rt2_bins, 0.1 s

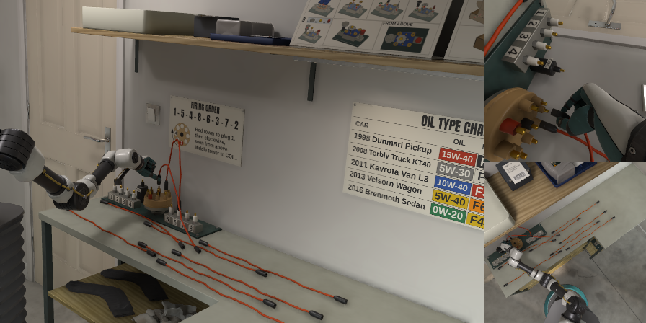R 743 -385 947, 48 -69 -54, 82 58 -1, 3, tips 17 34 125, 16 59 125, 7 46 62, -10 43 55, -22 42 50. Base. Camera -1340 -1064 1595, 96 15 -25, 17 -98 6

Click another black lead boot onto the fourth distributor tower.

0 127 127 125 126 128 126 255 128 128 128 128 128 128 128 128 128 128 128 128 128 128 128 128 128 128
